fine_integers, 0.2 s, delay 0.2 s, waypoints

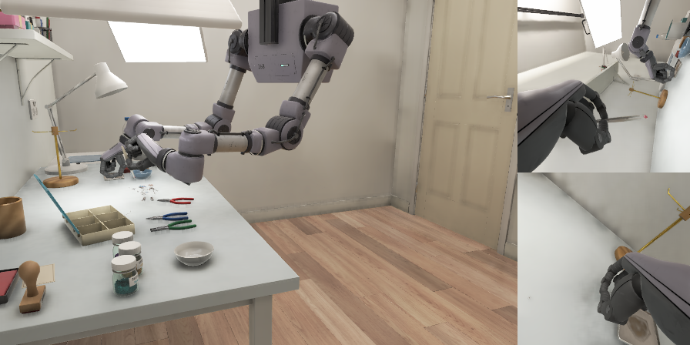R 532 -398 759, 1 0 -100, 94 -34 1, 0, tips 16 42 107, 21 49 108, 5 45 65, -12 42 57, -28 40 52. L 621 -25 899, 63 -69 -36, 26 62 -74, 0, tips 16 -39 108, 21 -53 109, 5 -44 66, -12 -41 58, -27 -39 53. Base. Camera 1021 1034 1108, -63 -75 -23, -76 64 0
53155,-39815,75890,25646,17971,111,0,1560,4241,10711,2109,4941,10811,500,4464,6471,-1168,4214,5721,-2761,3963,5199,62052,-2507,89873,-862,21162,-11196,0,1552,-3897,10811,2138,-5285,10935,500,-4449,6577,-1159,-4145,5822,-2749,-3913,5281,0,0,0

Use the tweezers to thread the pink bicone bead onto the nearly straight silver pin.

53580,-40904,75826,27873,14094,39,83,1651,4447,10619,2122,4722,10670,500,4473,6473,-1143,4116,5828,-2740,3970,5191,62040,-2520,89801,-826,21184,-11172,0,1566,-4157,10627,2140,-4903,10727,500,-4398,6606,-1144,-4133,5855,-2722,-3906,5327,59,-35,-4
